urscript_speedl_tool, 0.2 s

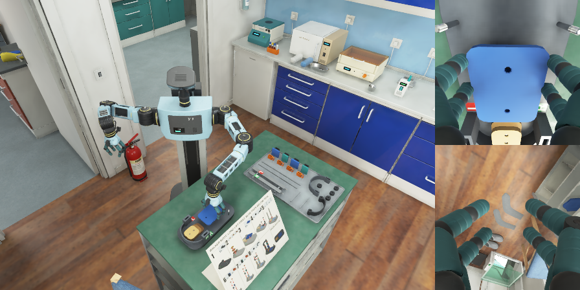R -595 1140 1202, 0 100 0, 97 0 -25, 37, tips 19 -26 131, 19 27 131, -19 27 131, -19 -27 131. L -26 1242 871, 0 100 0, 74 0 -67, 81, tips 19 49 131, 19 -48 131, -19 -48 131, -19 49 131. Base. Camera 1314, 0 67 74, 100 1 0

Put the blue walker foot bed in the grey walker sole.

speedl(in_tool([0.000, 0.000, 0.000, 0.00, 0.00, 0.00]), a=5) # right
rq_move(170) # right
set_thumb([0.000, 0.000, 0.000]) # right
set_index([0.000, 0.000, 0.000]) # right
set_middle([0.000, 0.000, 0.000]) # right
set_ring([0.000, 0.000, 0.000]) # right
speedl(in_tool([0.000, 0.001, 0.033, 0.00, 0.00, 0.00]), a=5) # left
rq_move(104) # left
set_thumb([0.000, 0.000, 0.000]) # left
set_index([0.000, 0.000, 0.000]) # left
set_middle([0.000, 0.000, 0.000]) # left
set_ring([0.000, 0.000, 0.000]) # left
set_base([0.000, 0.000, 0.00])
